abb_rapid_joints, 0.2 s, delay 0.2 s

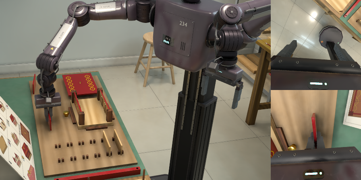R joints 81 51 -115 71 -58 4 -128, 511 -386 46, 0 0 -100, 88 -48 0, 5. L joints 7 136 5 122 -72 44 129, 361 363 425, 0 0 -100, 0 -100 0, 110. Torso joints 840. Base. Camera 1466 938 1103, -67 -57 -48, -67 74 6
T_ROB_R: MoveAbsJ [81.0,50.6,-114.9,71.0,-57.9,4.3,-128.4], vmax, fine, tool0;
T_ROB_R: g_MoveTo 5.1;
T_ROB_L: MoveAbsJ [6.7,135.8,5.4,122.0,-71.7,44.5,128.9], vmax, fine, tool0;
T_ROB_L: g_MoveTo 110.0;
Set_torso [840.0];
Set_base [0.0,0.0,0.0];

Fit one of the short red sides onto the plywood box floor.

T_ROB_R: MoveAbsJ [86.8,58.7,-109.0,87.4,-68.1,-0.9,-97.5], vmax, fine, tool0;
T_ROB_R: g_MoveTo 0.1;
T_ROB_L: MoveAbsJ [7.0,136.0,5.4,121.8,-71.9,44.8,128.7], vmax, fine, tool0;
Set_torso [838.1];
